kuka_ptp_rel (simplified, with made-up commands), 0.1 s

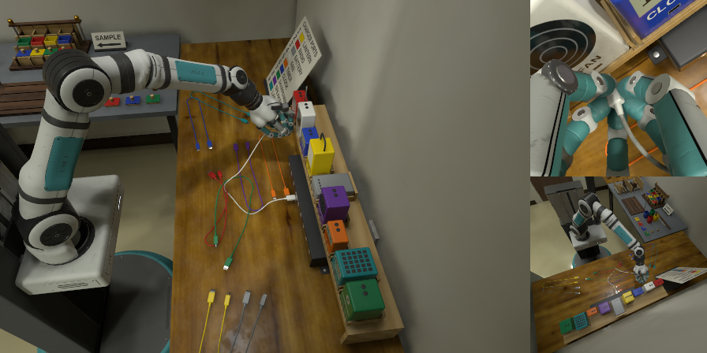R joints -34 28 93 -43 34 -113, 688 309 114, 63 -4 -78, -78 3 -63, 9, tips 0 -19 144, 12 -4 147, 6 7 145, -6 6 145, -12 -3 146. Torso joints 470. Base. Camera 514 -504 906, 8 62 -78, 99 -12 1

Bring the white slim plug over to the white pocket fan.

PTP_REL {A1 0.54, A2 0.96, A3 -2.10, A4 4.68, A5 1.42, A6 -4.67}
GRIP(0.0)
